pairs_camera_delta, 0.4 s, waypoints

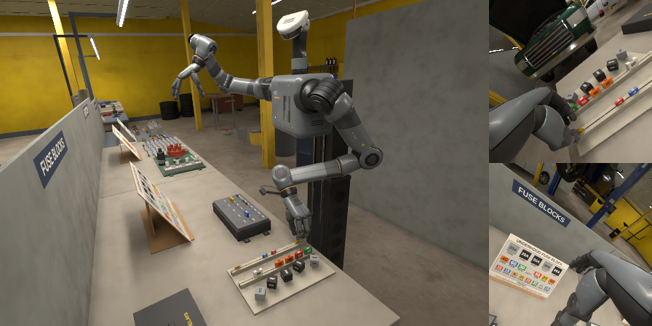R -246 -301 1129, 6 94 33, -96 15 -24, 96, tips 17 -13 122, 29 106 123, 6 107 125, -18 107 121. L 190 256 919, 10 96 25, -45 -18 88, 16, tips 17 -31 124, 25 -63 125, 6 -63 125, -13 -40 66. Base. Camera 626, -6 -94 -33

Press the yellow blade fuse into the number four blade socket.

R: position x=+0 y=+0 z=+0 | L: position x=+3 y=+20 z=+5 rotation rx=+0.0 ry=+0.1 rz=+0.0 grip=-1 thumb thumb_x=+0 thumb_y=+0 thumb_z=+0 index index_x=+0 index_y=+0 index_z=+0 middle middle_x=+0 middle_y=+0 middle_z=+0 ring ring_x=+0 ring_y=+0 ring_z=+0
